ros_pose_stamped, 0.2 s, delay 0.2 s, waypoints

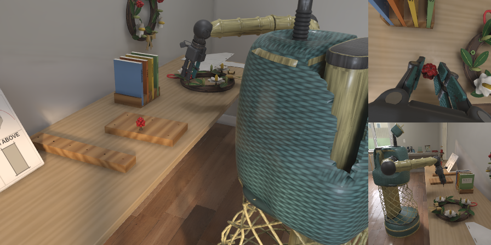R 715 -238 151, 31 3 -95, 10 -100 0, 33. Base. Camera -456 965 684, 64 -64 -43, -70 -71 2
pose: {position: {x: 0.7152, y: -0.2378, z: 0.1508}, orientation: {x: -0.986, y: -0.048, z: -0.160, w: 0.010}}
gripper: {position: 0.0333}
base: {forward: 0.0000, left: 0.0000, turn_left: 0.000}

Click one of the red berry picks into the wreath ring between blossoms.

pose: {position: {x: 0.7794, y: -0.3151, z: 0.1508}, orientation: {x: -0.974, y: -0.160, z: -0.159, w: 0.029}}
gripper: {position: 0.0239}
